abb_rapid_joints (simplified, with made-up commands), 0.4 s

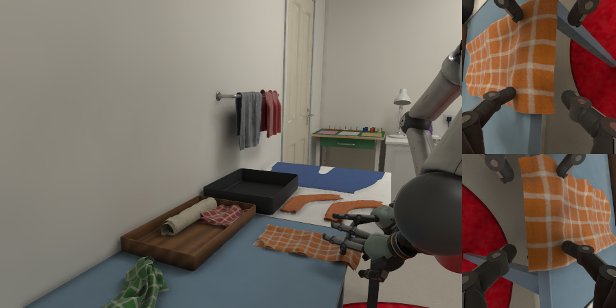R joints 33 48 -120 115 48 -32 64, 335 -80 4, 62 47 -63, 71 0 70, 53, tips 0 -36 145, 23 103 129, 0 35 147, -23 103 129. L joints 33 37 -121 112 53 -40 60, 337 24 4, 63 -44 -63, -71 0 -71, 53, tips 0 36 145, 23 -102 129, 0 -35 146, -23 -99 133. Torso joints 816. Camera 283 869 448, 43 -88 -19, -90 -44 0
T_ROB_R: MoveAbsJ [33.3,47.7,-120.0,114.8,47.7,-31.9,63.5], v10, fine, tool0;
T_ROB_R: g_MoveTo 53.0;
T_ROB_R: Set_thumb [0.0,-36.1,145.0];
T_ROB_R: Set_index [23.0,102.7,129.1];
T_ROB_R: Set_middle [0.0,34.6,146.8];
T_ROB_R: Set_ring [-23.0,102.7,129.1];
T_ROB_L: MoveAbsJ [33.3,37.4,-120.7,112.1,53.0,-40.3,60.2], v10, fine, tool0;
T_ROB_L: g_MoveTo 53.0;
T_ROB_L: Set_thumb [0.0,36.1,144.9];
T_ROB_L: Set_index [23.0,-102.4,129.0];
T_ROB_L: Set_middle [0.0,-34.6,146.4];
T_ROB_L: Set_ring [-23.0,-98.5,132.8];
Set_torso [816.4];

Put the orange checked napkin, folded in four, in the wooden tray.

T_ROB_R: MoveAbsJ [34.5,47.9,-119.5,114.6,45.9,-32.2,65.0], v30, fine, tool0;
T_ROB_R: g_MoveTo 53.6;
T_ROB_R: Set_thumb [0.0,-36.3,145.1];
T_ROB_R: Set_index [23.0,102.3,129.5];
T_ROB_R: Set_middle [0.0,35.0,146.8];
T_ROB_R: Set_ring [-23.0,102.0,129.2];
T_ROB_L: MoveAbsJ [34.3,37.7,-120.2,111.9,51.0,-40.6,61.8], v30, fine, tool0;
T_ROB_L: g_MoveTo 53.7;
T_ROB_L: Set_thumb [0.0,36.6,144.9];
T_ROB_L: Set_index [23.0,-102.4,128.9];
T_ROB_L: Set_middle [0.0,-34.7,146.5];
T_ROB_L: Set_ring [-23.0,-102.7,128.7];
